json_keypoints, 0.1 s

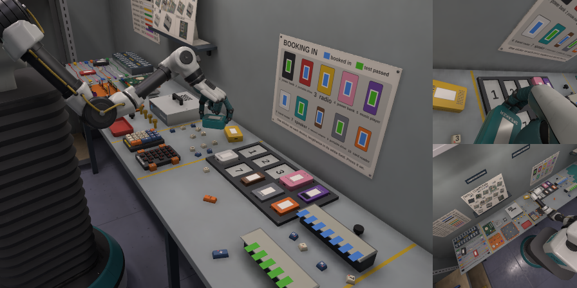R 519 -445 125, -1 0 -100, 56 -83 -1, 72, tips 15 4 124, 24 91 126, 6 91 125, -10 42 56, -22 41 51. Base. Camera -220 -1253 634, 59 64 -49, 74 -68 1
{"arm": {"points": [519.5, -445.1, 244.7, 492.9, -406.7, 125.0, 544.3, -482.8, 124.4], "thumb": [14.7, 3.8, 124.3], "index": [23.6, 90.6, 125.6], "middle": [6.0, 90.8, 125.4], "ring": [-10.0, 42.2, 56.1], "little": [-21.7, 41.5, 50.8]}, "base": [0.0, 0.0, 0.000]}

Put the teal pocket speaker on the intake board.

{"arm": {"points": [504.8, -496.5, 234.5, 475.7, -471.2, 114.5, 533.4, -522.2, 114.5], "thumb": [16.3, 38.8, 119.5], "index": [22.6, 72.8, 125.4], "middle": [5.5, 72.9, 123.2], "ring": [-10.5, 41.7, 56.8], "little": [-21.3, 41.5, 50.7]}, "base": [0.0, 0.2, 0.000]}
